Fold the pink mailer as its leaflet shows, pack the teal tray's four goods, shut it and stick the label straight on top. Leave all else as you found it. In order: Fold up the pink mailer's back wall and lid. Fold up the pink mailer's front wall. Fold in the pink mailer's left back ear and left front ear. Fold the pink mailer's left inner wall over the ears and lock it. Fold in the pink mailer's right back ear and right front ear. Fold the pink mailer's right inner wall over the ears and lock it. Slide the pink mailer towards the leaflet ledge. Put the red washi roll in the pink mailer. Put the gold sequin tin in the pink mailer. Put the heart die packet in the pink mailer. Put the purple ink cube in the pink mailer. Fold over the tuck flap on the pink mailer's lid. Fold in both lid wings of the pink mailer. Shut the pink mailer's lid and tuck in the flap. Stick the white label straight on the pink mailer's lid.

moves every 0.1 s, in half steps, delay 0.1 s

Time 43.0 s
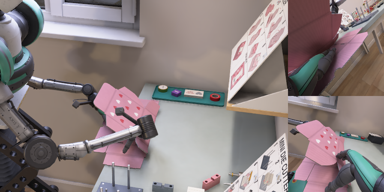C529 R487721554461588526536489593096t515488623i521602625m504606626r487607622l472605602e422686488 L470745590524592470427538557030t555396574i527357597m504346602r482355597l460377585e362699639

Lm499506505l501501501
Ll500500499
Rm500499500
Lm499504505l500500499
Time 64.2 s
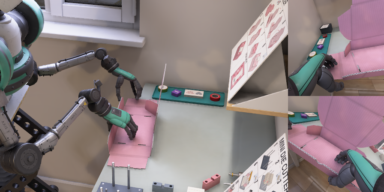C529 R477727576501597522600499499056t517514624i521584626m504584626r489586622l472587610e406698495 L482725632505591459401500488060t515490625i521416625m504415625r487415622l474417611e374699644

Rm499501499 L544500471
L550500478500502500500
Rr500499500 L551500474500508500500
Rm499499501 L547500466500514500500
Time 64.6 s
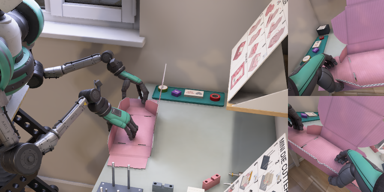C529 R476728576501598522600500499055t517514624i521584626m504585624r489586621l472587610e406698495 L490725627505591460401500490061t514492625i521416625m504415625r487415622l474417611e380700643

Rm498498502 L533500453495524493500t501498500
L510498441487538480500
Rm500499502 L496498432486536477500
Rm501498502r500499500 L490500429492520486500
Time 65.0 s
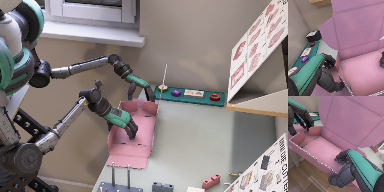C529 R476727577501598522600500499055t517514624i521584626m503585625r489585621l472587610e406698495 L495724617503589454401508510060t514490625i521416625m504415625r487415622l474417611e387699643

L494498440497506495500t502500500
R496512501501500504500m501498502 L500500467
L502500490i501499501
Rm500498501
